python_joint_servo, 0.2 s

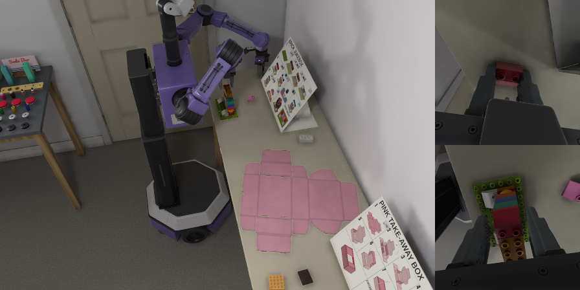R joints 137 -11 63 106 120 62 -18, 299 112 119, 0 0 -100, 100 -1 0, 48. L joints 97 54 67 91 -62 -85 29, 539 304 18, 0 0 -100, -51 -86 0, 30. Torso joints 681. Base. Camera 2 -1501 1479, 9 66 -74, 98 -20 -5
right.servo_j([2.397, -0.189, 1.108, 1.848, 2.091, 1.075, -0.308])
right.gripper.move(0.048)
left.servo_j([1.689, 0.947, 1.163, 1.591, -1.075, -1.489, 0.514])
left.gripper.move(0.030)
torso.move(0.681)
base.move(0.000, 0.000, 0.000)

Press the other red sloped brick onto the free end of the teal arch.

right.servo_j([2.418, -0.167, 1.130, 1.849, 2.098, 1.111, -0.329])
left.servo_j([1.692, 0.962, 1.202, 1.621, -1.065, -1.550, 0.514])
left.gripper.move(0.000)
torso.move(0.684)
